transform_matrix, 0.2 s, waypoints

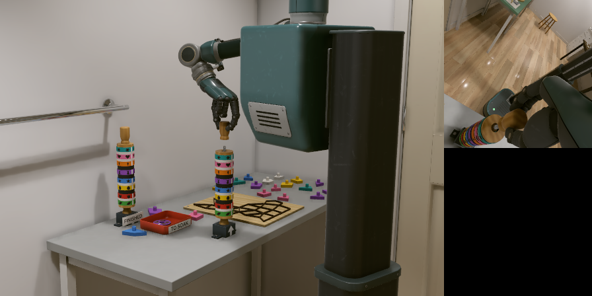R 555 -180 328, -1 1 -100, -96 -28 1, 22, tips 15 27 124, 24 64 126, 6 65 125, -10 43 56, -22 42 51. Base. Camera -722 771 557, 79 -58 -18, -59 -81 0
matrix: 0.283 -0.959 -0.013 0.555 -0.959 -0.283 0.012 -0.180 -0.015 0.010 -1.000 0.328; gripper: 0.022; thumb: 0.015 0.027 0.124; index: 0.024 0.064 0.126; middle: 0.006 0.065 0.125; ring: -0.010 0.043 0.056; little: -0.022 0.042 0.051
base: 0.000 0.000 0.000

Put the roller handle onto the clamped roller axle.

matrix: 0.382 -0.924 -0.012 0.556 -0.924 -0.382 -0.002 -0.181 -0.002 0.012 -1.000 0.320; gripper: 0.008; thumb: 0.017 0.043 0.120; index: 0.022 0.055 0.123; middle: 0.006 0.058 0.123; little: -0.021 0.042 0.051
base: 0.000 -0.001 0.000
